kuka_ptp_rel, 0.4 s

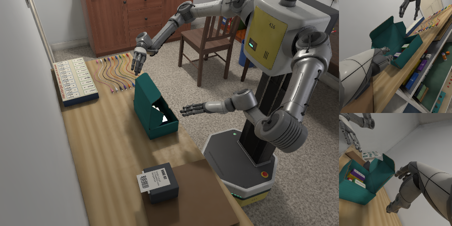R joints 33 65 -57 87 1 37 45, 653 -256 175, 46 57 -68, 14 71 69, 95, tips 10 -3 134, 25 107 136, 7 109 135, -11 109 131. L joints 62 52 -123 135 -28 -78 115, 431 96 82, 30 -12 -95, -87 38 -32, 40, tips 30 -104 101, 29 -155 105, 5 -166 110, -19 -156 105. Torso joints 757. Base. Camera 889 807 911, -27 -67 -69, -94 35 3

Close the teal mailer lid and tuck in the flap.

R: PTP_REL {A1 6.09, A2 -4.65, A3 -2.36, A4 0.15, A5 1.90, A6 -10.75, A7 8.02}
R: GRIP(79.9)
R: SET_thumb({thumb_x 0.0, thumb_y 5.7, thumb_z 0.6})
R: SET_index({index_x -0.1, index_y -4.0, index_z 0.6})
R: SET_middle({middle_x 0.0, middle_y -3.6, middle_z 0.0})
R: SET_ring({ring_x 0.0, ring_y -4.2, ring_z 0.1})
L: PTP_REL {A1 -2.33, A2 3.11, A3 1.33, A4 -7.90, A5 -10.75, A6 -0.25, A7 6.80}
L: GRIP(39.0)
